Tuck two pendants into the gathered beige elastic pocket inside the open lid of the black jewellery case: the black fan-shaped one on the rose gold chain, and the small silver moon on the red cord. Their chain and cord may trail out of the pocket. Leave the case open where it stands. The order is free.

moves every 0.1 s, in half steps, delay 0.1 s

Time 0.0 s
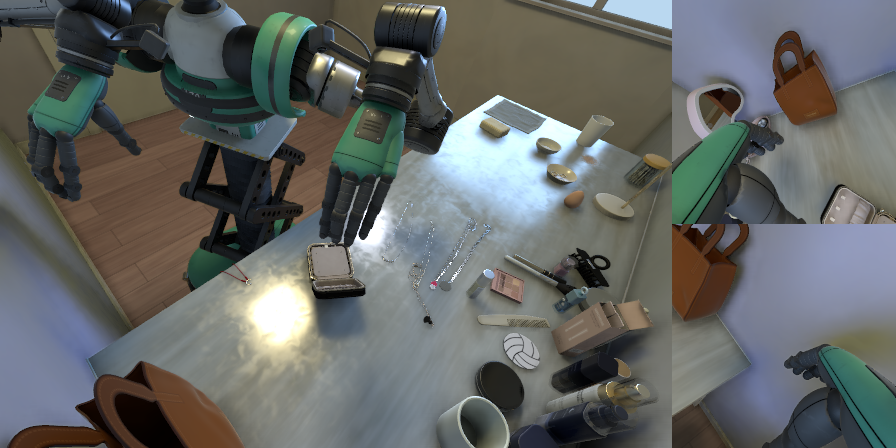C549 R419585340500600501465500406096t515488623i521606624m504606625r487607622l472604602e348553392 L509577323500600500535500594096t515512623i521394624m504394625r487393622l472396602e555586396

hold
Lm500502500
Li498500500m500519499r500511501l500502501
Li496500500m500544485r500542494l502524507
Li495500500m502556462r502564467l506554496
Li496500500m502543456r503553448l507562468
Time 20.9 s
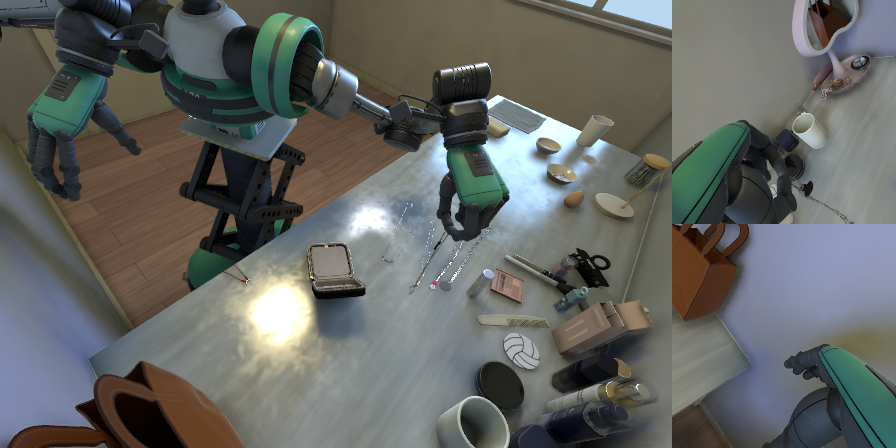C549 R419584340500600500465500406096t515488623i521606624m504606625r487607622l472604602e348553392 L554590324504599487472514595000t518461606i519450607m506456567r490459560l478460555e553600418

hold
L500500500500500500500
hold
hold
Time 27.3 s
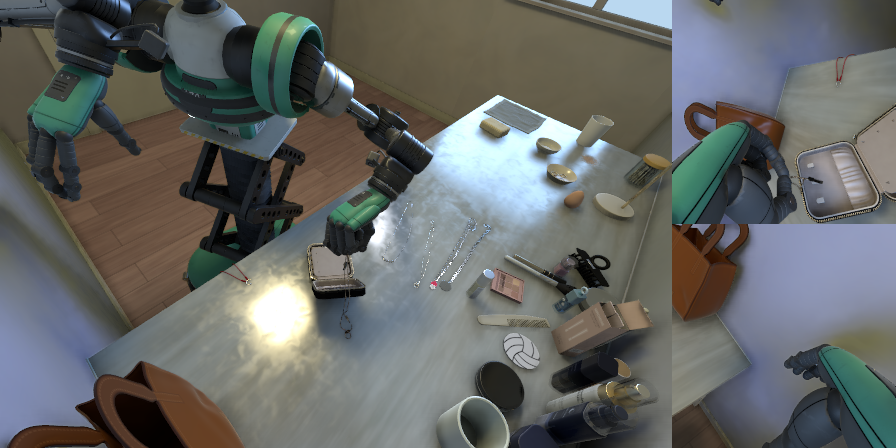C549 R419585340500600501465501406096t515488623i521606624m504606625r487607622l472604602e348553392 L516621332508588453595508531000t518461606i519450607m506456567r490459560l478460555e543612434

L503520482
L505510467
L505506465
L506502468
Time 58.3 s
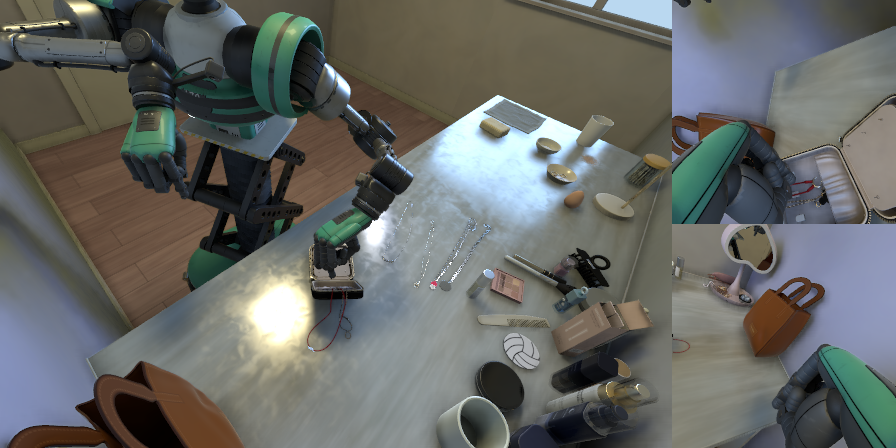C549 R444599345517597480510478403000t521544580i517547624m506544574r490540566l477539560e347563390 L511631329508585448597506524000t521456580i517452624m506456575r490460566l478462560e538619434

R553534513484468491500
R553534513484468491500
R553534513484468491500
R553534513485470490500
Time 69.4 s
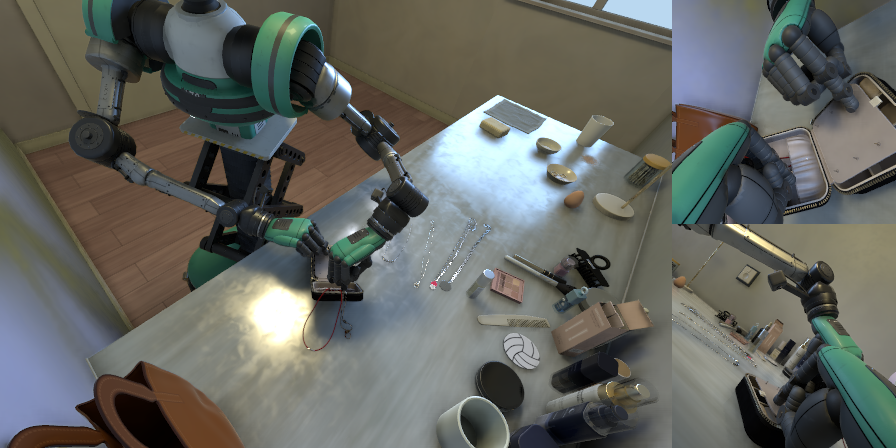C549 R507647354568571481568429480000t521544580i517551626m506544574r490540566l477539560e379614394 L518641329504589455598506520000t521456580i517453624m506456575r490460566l478462560e539618432

L500470506i500498501
L500480504
L499490502
hold
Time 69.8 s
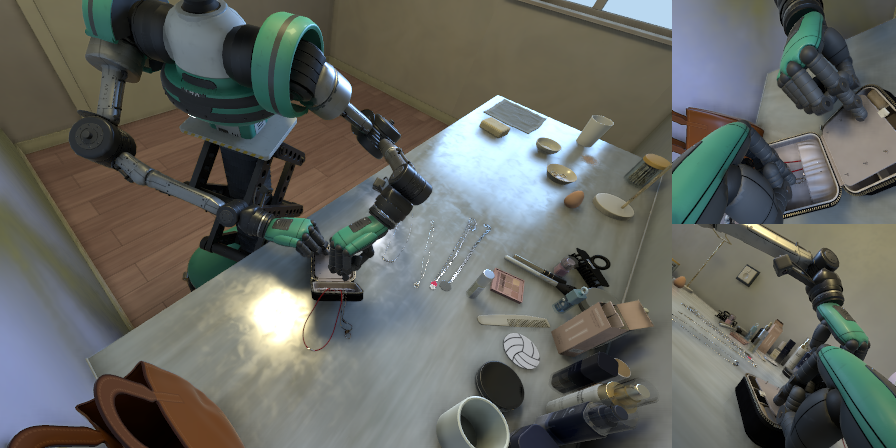C549 R507647354568571481568429480000t521544580i517551625m506544574r490540566l477539560e379614394 L518635330504589455598506520000t521456580i517452624m506456575r490460566l478462560e540617433

hold
R500486500 L502484505i500501500
R497468501 L504468512
R481450505i500500499 L507448520e511484504
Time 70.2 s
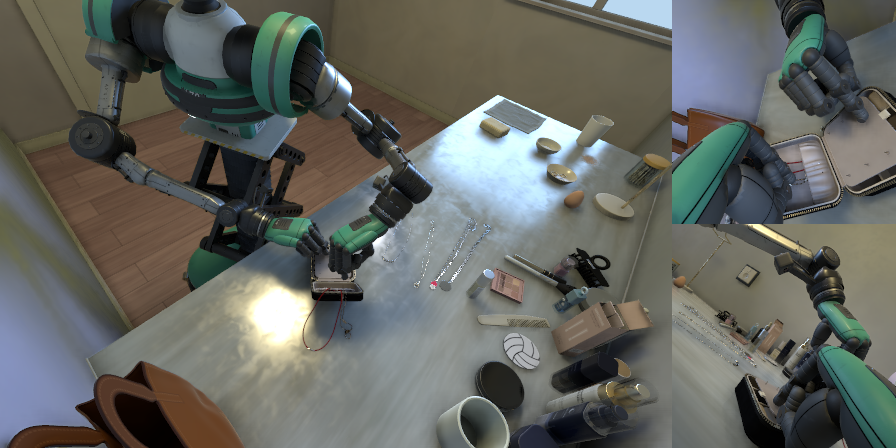C549 R507646354568571481568429480000t521544580i517549625m506544574r490540566l477539560e379614394 L518633331504589455598506520000t521456580i517452625m506456575r490460566l478462560e540617433

R457442511 L507434526e511484504
R437440518 L508426529
R426444522i500502501 L506430528
R427452520i500502501 L506446522
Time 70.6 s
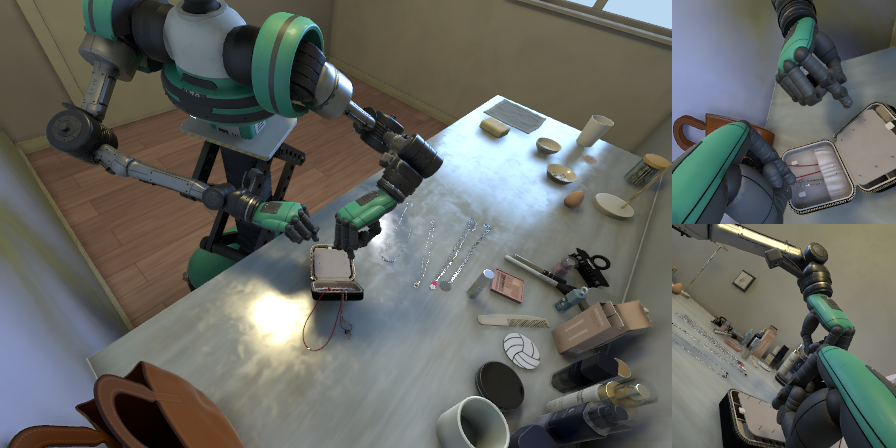C549 R499635356568571480568429480000t521544580i517546624m506544574r490540566l477539560e369610393 L520620336504589454598506520000t521456580i517453624m506456575r490460566l478462560e542614433

R432458518 L505462515502500501500
R449468514 L504480506
R466478510
R483488506500498500500 L500500500
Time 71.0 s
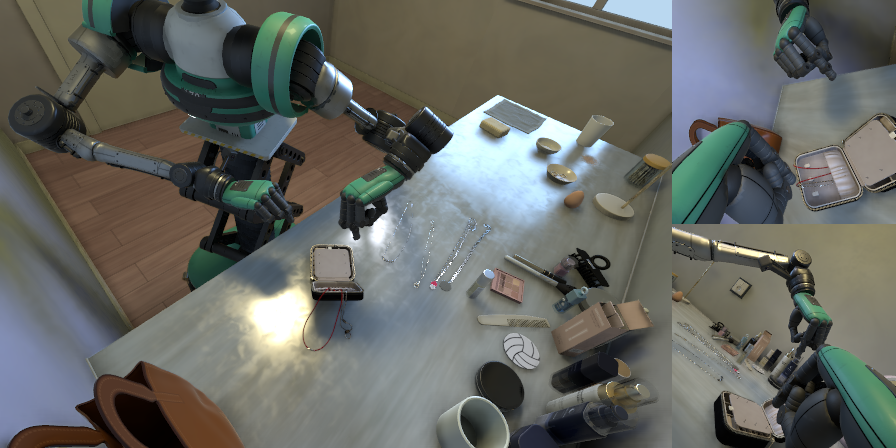C549 R485626360568571480568429480000t521544580i517548625m506544574r490540566l477539560e354605395 L521612339503589455598506520000t521456580i517453624m506456575r490460566l478462560e543613432

hold
hold
hold
hold
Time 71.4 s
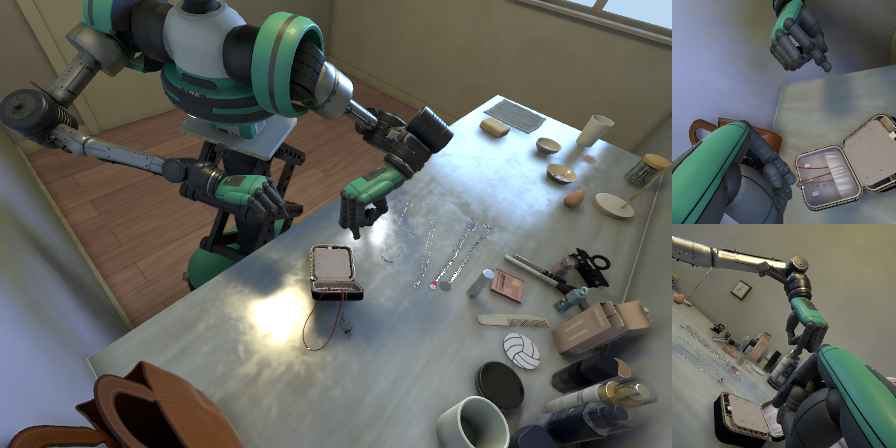C549 R483625361568571481568429481000t521544580i517548625m506544574r490540566l477539560e352603395 L521612339503589455598506520000t521456580i517453624m506456575r490460566l478462560e543613432

Li500499500
Lt499500509i499489503m500500505r500500501
Lt498509530i499475505m499497522r499501516l500502507
Lt495533542i501455502m498475543r498486542l500497529
Lt495550534i503457498m499450545r497457554l496471547
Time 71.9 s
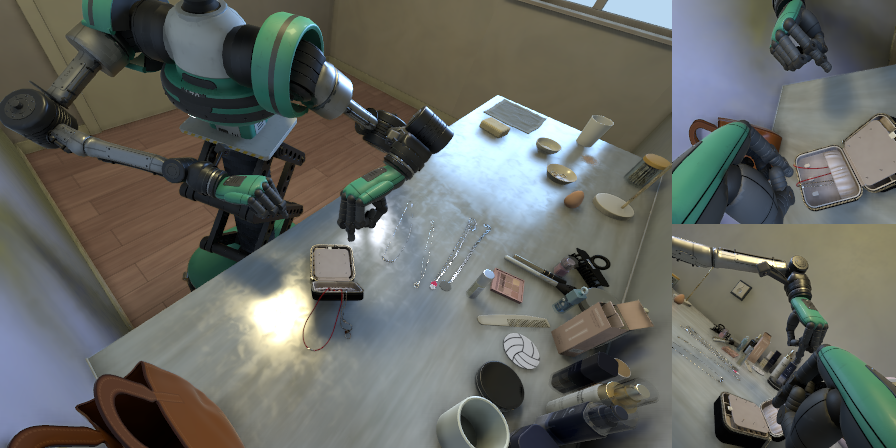C549 R483625361568571481568429481000t521544580i517548625m506544574r490540566l477539560e352603395 L521612339503589455598506520000t520459599i516436628m505456588r490462575l479463563e543613432

Lt497545516i503471497m499442528r498441539l492444539
Lt499528501i502484497r499446515l493440516
Lt499512498i502488497m500481500l501458495
Lm500494499r500487498l502486495
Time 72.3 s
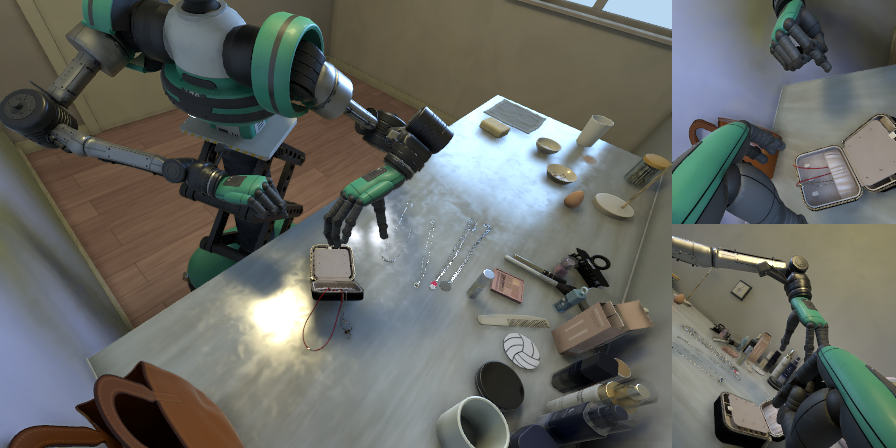C549 R483625361568571481568429481000t521544580i517548625m506544574r490540566l477539560e352603395 L521612339503589455598506520094t516508624i520401626m504397626r487401623l471407608e543613432

Lr500495499l501493496
Rt500501505i499506501m500500502
Rt499496523i499522504m499503518r500499509l501499503 Lt500501500
Rt496475541i501543503m498522541r499504532l501499521
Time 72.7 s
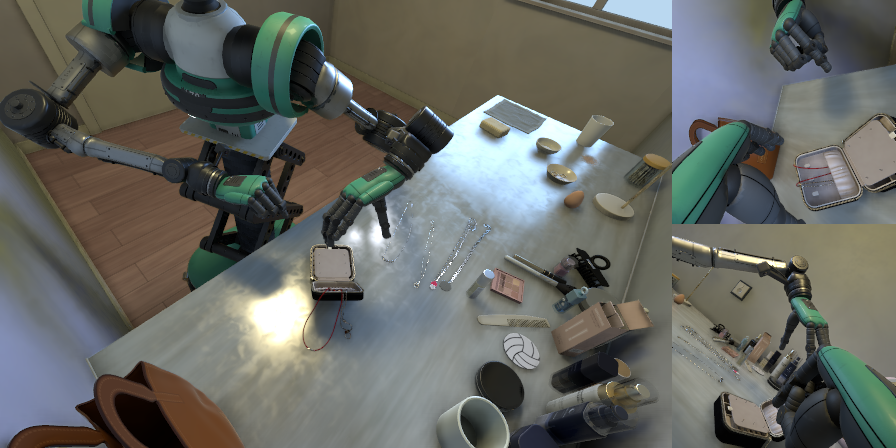C549 R483625361568571481568429481000t521544583i517550625m506543575r490540566l477539560e352603395 L521612339503589455598506520096t515512623i521395625m504394625r487393622l473399604e543613432

Rt495451538i502547500m498544546r498536553l498518543
Rt496449521i504540496m499554533r498563545l492551543
Rt498467504m500542512r499562523l492562523
Rt499486498m500524501r499532504l497548500
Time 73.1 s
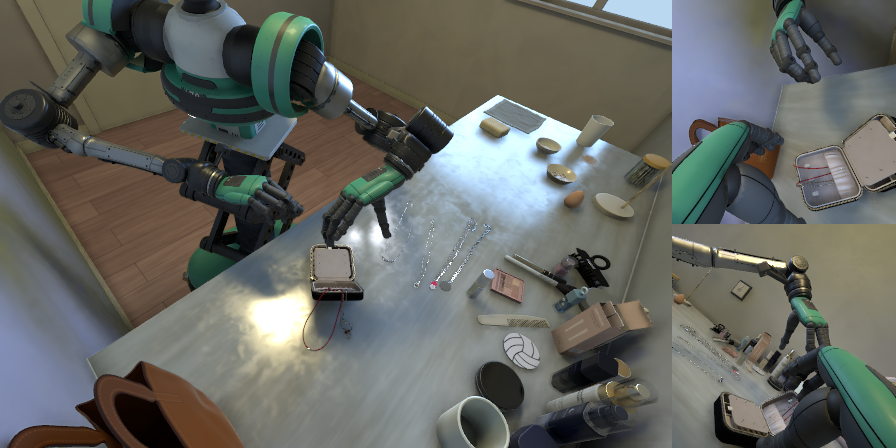C549 R483625361568571481568429481082t516497625i519598626m504590626r488582623l473568609e352603395 L521612339503589455598506520096t515512623i521395625m504394625r487393622l473399604e543613432

Rt500494498m500511499r500512498l501520494
Rr500505499l502508496
hold
Rt500499500l499505497
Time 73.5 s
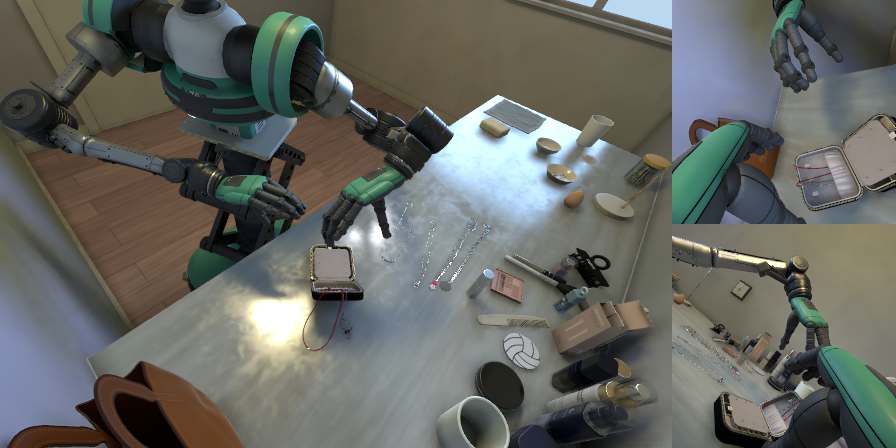C549 R483625361568571481568429481096t515488623i521604625m504606625r488605622l473601604e352603395 L521612339503589455598506520096t515512623i521395625m504394625r487393622l473399604e543613432

hold
hold
hold
hold
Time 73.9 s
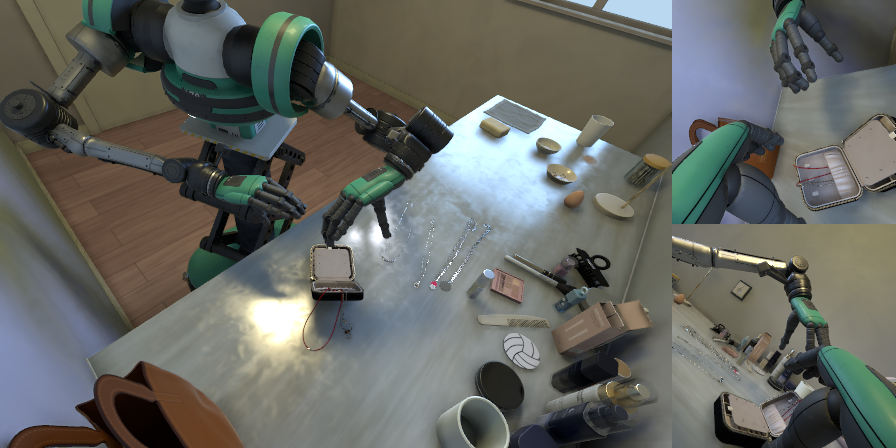C549 R483625361568571481568429481096t515487623i521604625m504607625r488607622l472601604e352603395 L521612339503589455598506520096t515512623i521395625m504394625r487393622l473399604e543613432

hold
hold
hold
hold
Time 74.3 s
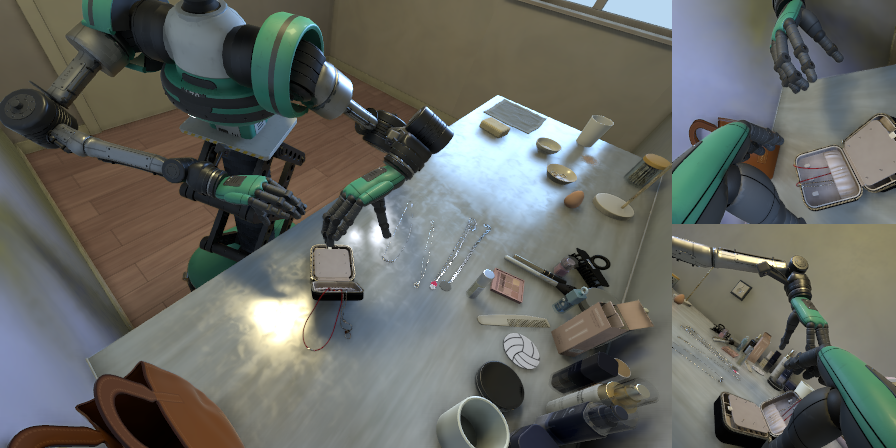C549 R483625361568571481568429481096t515488623i521604625m504607625r488607622l473601604e352603395 L521612339503589455598506520096t515512623i521395625m504394625r487393622l473399604e543613432

hold
hold
hold
hold
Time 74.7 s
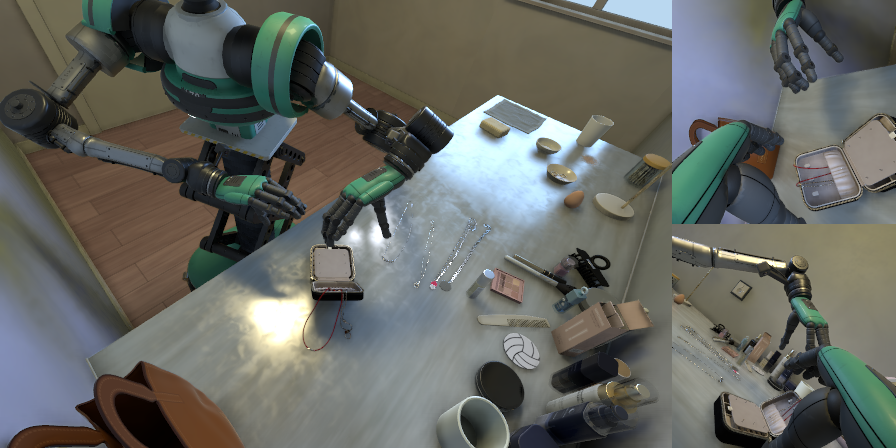C549 R483625361568571481568429481096t515488623i521604625m504607625r488607622l473601604e352603395 L521612339503589455598506520096t515512623i521395625m504394625r487393622l473399604e543613432

done
